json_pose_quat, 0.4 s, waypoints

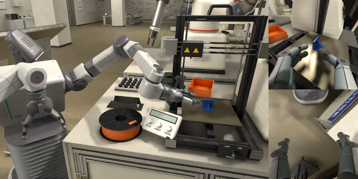R 490 16 74, 0 0 -100, 0 100 0, 126, tips 0 -75 146, 12 74 147, -12 74 147. L 713 626 143, 27 90 -34, 96 -29 0, 28, tips 0 23 145, 12 -21 147, -12 -22 147. Camera 1244 -34 529, -78 50 -39, 54 84 0
{"right": {"position": [0.490, 0.016, 0.074], "rotation": [0.001, -0.001, -1.000, 0.002], "gripper": 0.126, "thumb": [0.000, -0.075, 0.146], "index": [0.012, 0.074, 0.147], "middle": [-0.012, 0.074, 0.147]}, "left": {"position": [0.713, 0.626, 0.143], "rotation": [0.340, -0.658, -0.488, -0.461], "gripper": 0.028, "thumb": [0.000, 0.023, 0.145], "index": [0.012, -0.021, 0.147], "middle": [-0.012, -0.022, 0.147]}}

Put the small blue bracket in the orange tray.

{"right": {"position": [0.490, 0.015, 0.075], "rotation": [0.000, -0.001, -1.000, 0.001]}, "left": {"position": [0.726, 0.648, 0.133], "rotation": [0.336, -0.659, -0.493, -0.458], "index": [0.012, -0.022, 0.146], "middle": [-0.012, -0.022, 0.146]}}
